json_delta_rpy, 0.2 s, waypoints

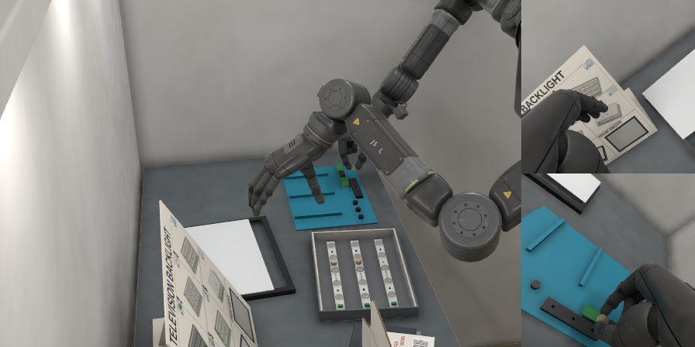R 341 -433 861, 4 0 -100, 100 1 4, 1, tips 15 36 124, 16 58 125, 6 44 66, -10 41 58, -22 41 53. L 553 63 1053, 0 0 -100, -100 0 0, 96, tips 15 12 123, 21 -106 124, 4 -106 125, -13 -107 122, -28 -104 102. Base. Camera 685 1439 1827, -5 -89 -46, -99 9 -5

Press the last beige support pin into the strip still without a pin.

{"right": {"position": {"x": 0.4, "y": 53.8, "z": 13.5}, "rotation": {"roll": -0.3, "pitch": 0.1, "yaw": -0.8}, "thumb": {"thumb_x": 0.7, "thumb_y": 7.0, "thumb_z": -2.1}, "index": {"index_x": 0.8, "index_y": -6.0, "index_z": -2.0}, "middle": {"middle_x": -0.1, "middle_y": -0.1, "middle_z": -0.2}, "ring": {"ring_x": -0.5, "ring_y": 0.5, "ring_z": -0.4}, "little": {"little_x": 0.2, "little_y": 0.0, "little_z": -0.4}}, "left": {"position": {"x": 0.0, "y": 0.3, "z": 0.0}, "rotation": {"roll": -0.1, "pitch": 0.0, "yaw": 0.0}}}
